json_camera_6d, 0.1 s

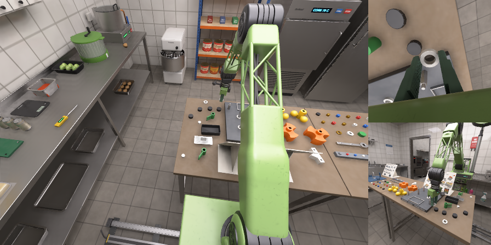R 292 -178 1186, 0 64 77, 28 -74 61, 32. Base. Camera 872, 0 -64 -77
{"arm": {"position": [0.292, -0.178, 1.186], "rotation": [-0.960, -0.213, 0.183, 0.281, -0.738, 0.613], "gripper": 0.032}, "base": [0.000, 0.000, 0.000]}

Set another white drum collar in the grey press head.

{"arm": {"position": [0.336, -0.172, 1.151], "rotation": [-0.960, -0.212, 0.185, 0.281, -0.735, 0.617], "gripper": 0.000}, "base": [0.000, 0.000, 0.000]}
